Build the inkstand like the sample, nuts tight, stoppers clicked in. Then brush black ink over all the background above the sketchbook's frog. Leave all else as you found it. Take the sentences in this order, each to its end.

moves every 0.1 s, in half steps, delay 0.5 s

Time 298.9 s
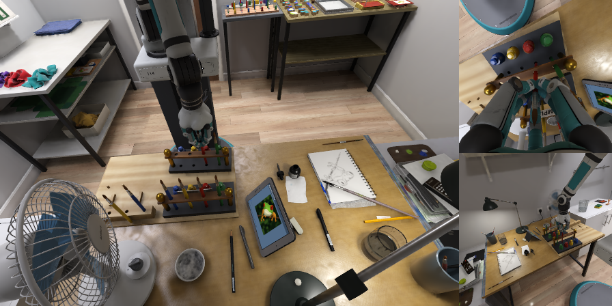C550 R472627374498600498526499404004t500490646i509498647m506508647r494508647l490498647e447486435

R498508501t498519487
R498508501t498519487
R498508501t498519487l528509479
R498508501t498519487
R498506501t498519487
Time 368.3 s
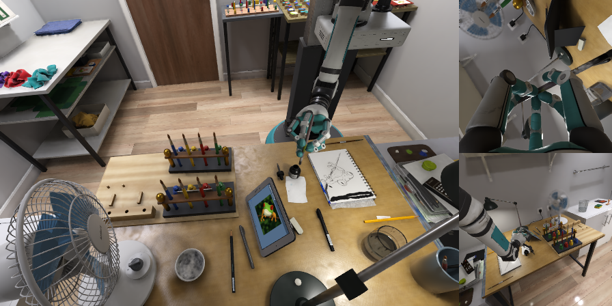C550 R550617354456518412589500455006t500493631i528495649m506512634r493512634l471495649e597513447

R503512505
R504526507
R504534509
R505536510
R505534510
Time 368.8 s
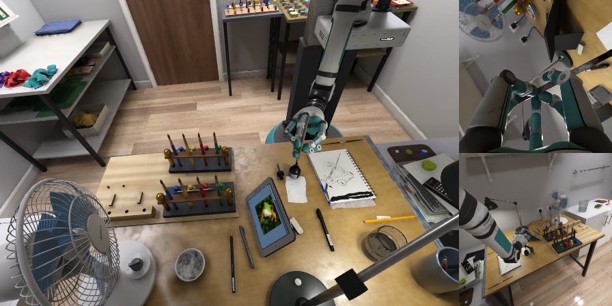C550 R548619354455518412589500454006t500493631i528495649m506512634r493512634l471495649e595515446

R504528509
R502514507
hold
hold
R500494500
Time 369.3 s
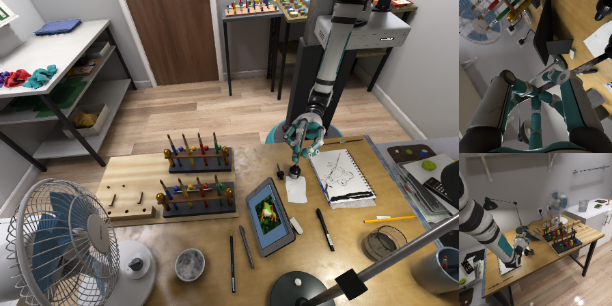C550 R549628356455518412589500454006t500493631i528495649m506512634r493512634l471495649e594520443

R499482498
R497466495
R495452494
R496444491
R503454484502500501500
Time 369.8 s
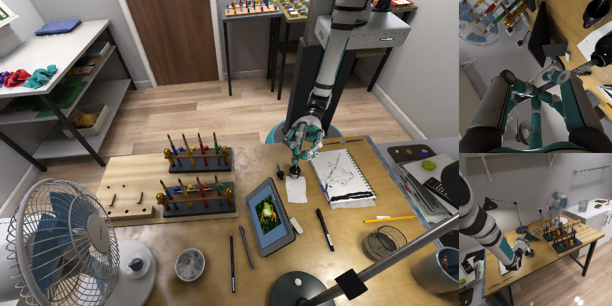C550 R550631357455518412589500454006t500493631i528495649m506512634r493512634l471495649e593523441

R512472472505498497500
R523498450509494490500
R532516432517492486500
R532528424522492481500
R533530422525492480500
